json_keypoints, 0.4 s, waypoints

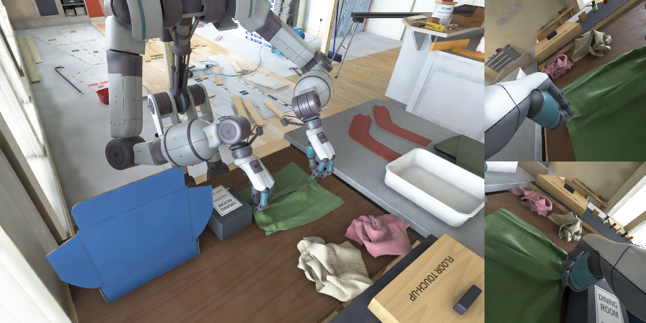R 613 -74 51, -1 0 -100, 100 0 -1, 0, tips 18 54 151, 31 64 154, 4 67 154. L 616 187 52, 0 1 -100, -100 0 0, 0, tips 18 -57 149, 32 -61 154, 5 -65 154. Base. Camera 1116 -518 736, -63 47 -61, 58 82 3
{"right": {"points": [614.1, -73.8, 171.3, 603.0, -73.7, 51.4, 623.0, -73.7, 51.2], "thumb": [17.7, 53.9, 150.7], "index": [30.7, 63.9, 153.9], "middle": [4.3, 67.0, 153.8]}, "left": {"points": [616.1, 186.3, 172.4, 605.8, 186.9, 52.4, 625.8, 186.9, 52.4], "thumb": [18.4, -56.7, 149.0], "index": [32.3, -61.3, 153.6], "middle": [4.9, -64.8, 153.7]}, "base": [0.0, 0.0, 0.000]}

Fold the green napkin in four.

{"right": {"points": [613.9, -73.8, 170.7, 602.7, -73.7, 50.8, 622.7, -73.7, 50.6], "thumb": [24.8, 80.9, 138.4], "index": [28.5, 43.9, 143.8], "middle": [6.3, 56.5, 148.5]}, "left": {"points": [621.2, 184.3, 168.9, 591.6, 184.9, 48.9, 650.1, 184.9, 48.8], "thumb": [19.4, -23.1, 152.3], "index": [33.6, -90.3, 156.9], "middle": [3.2, -91.4, 155.8]}, "base": [0.2, 0.0, 0.000]}
